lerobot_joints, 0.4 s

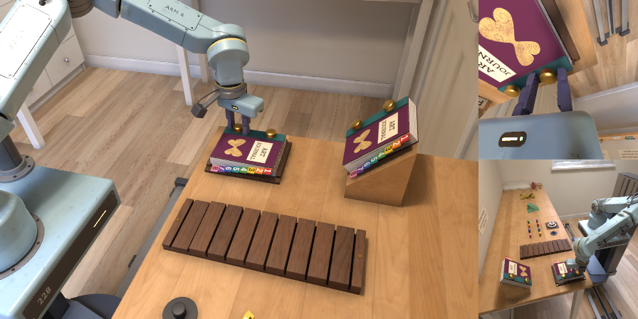R joints -89 61 -62 98 -98 -73 134, 388 430 56, -1 1 -100, -95 31 1, 31. Torso joints 495. Base. Camera 653 -278 611, -26 70 -66, 95 29 -6
{"j1.pos": -88.9, "j2.pos": 61.2, "j3.pos": -61.6, "j4.pos": 97.6, "j5.pos": -98.0, "j6.pos": -72.8, "j7.pos": 134.4, "grip.pos": 44, "t1.pos": 495.2, "forward.pos": 0.0, "left.pos": 0.0, "turn_left.pos": 0.0}

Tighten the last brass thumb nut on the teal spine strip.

{"j1.pos": -87.7, "j2.pos": 58.8, "j3.pos": -59.2, "j4.pos": 99.5, "j5.pos": -101.2, "j6.pos": -69.3, "j7.pos": 89.5, "grip.pos": 44, "t1.pos": 495.2, "forward.pos": 0.0, "left.pos": 0.0, "turn_left.pos": 0.0}
